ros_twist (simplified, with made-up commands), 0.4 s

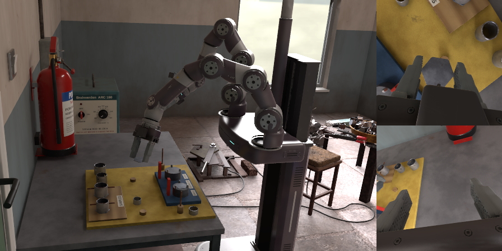R 402 -243 232, 83 20 -52, 13 -98 -17, 94. L 536 69 118, 34 31 -89, 69 -72 1, 52. Base. Camera 740 1513 760, -25 -91 -33, -97 25 5

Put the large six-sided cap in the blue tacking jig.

right_twist: {linear: {x: -0.001, y: 0.000, z: 0.000}, angular: {x: 0.00, y: 0.00, z: 0.00}}
right_gripper: {position: 0.094}
left_twist: {linear: {x: -0.206, y: 0.021, z: 0.029}, angular: {x: 0.00, y: 0.01, z: -0.40}}
left_gripper: {position: 0.044}
cmd_vel: {linear: {x: 0.000, y: 0.000}, angular: {z: 0.000}}
